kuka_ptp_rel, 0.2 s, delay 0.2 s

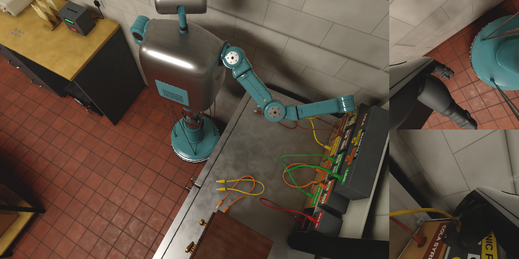R joints -48 52 90 70 74 -74 -63, 91 -819 1214, -5 -36 -93, 99 -14 0, 9, tips 18 30 106, 18 65 108, 6 44 73. L joints 5 6 -33 25 18 -39 25, 93 230 657, -75 -4 -66, -65 -16 75, 96, tips 15 12 123, 21 -106 124, 4 -106 125. Torso joints 525. Base. Camera -677 -402 2282, 33 20 -92, 41 -91 -5

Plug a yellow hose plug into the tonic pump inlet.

R: PTP_REL {A1 -0.02, A2 -0.04, A3 0.02, A4 0.09, A5 0.00, A6 -0.01, A7 0.05}
R: GRIP(4.0)
R: SET_thumb({thumb_x -0.2, thumb_y -4.4, thumb_z 0.2})
R: SET_index({index_x -0.2, index_y -4.0, index_z 0.1})
